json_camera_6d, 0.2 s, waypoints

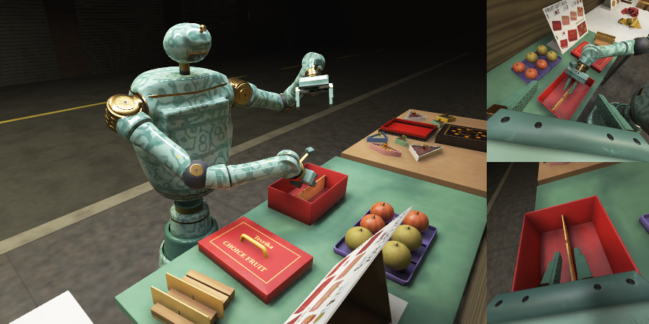R 249 77 1168, 52 34 78, 75 26 -61, 24. L 268 -216 1170, -8 90 -44, -96 4 27, 110. Base. Camera 637, -1 -91 -41
{"right": {"position": [0.249, 0.077, 1.168], "rotation": [0.414, -0.903, 0.115, 0.746, 0.265, -0.611], "gripper": 0.024}, "left": {"position": [0.268, -0.216, 1.170], "rotation": [-0.255, -0.444, -0.859, -0.963, 0.040, 0.266], "gripper": 0.110}, "base": [0.000, 0.000, 0.000]}

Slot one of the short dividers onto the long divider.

{"right": {"position": [0.249, 0.040, 1.151], "rotation": [0.414, -0.903, 0.115, 0.747, 0.265, -0.610], "gripper": 0.024}, "left": {"position": [0.268, -0.216, 1.170], "rotation": [-0.256, -0.443, -0.859, -0.963, 0.041, 0.266], "gripper": 0.110}, "base": [0.000, 0.000, 0.000]}
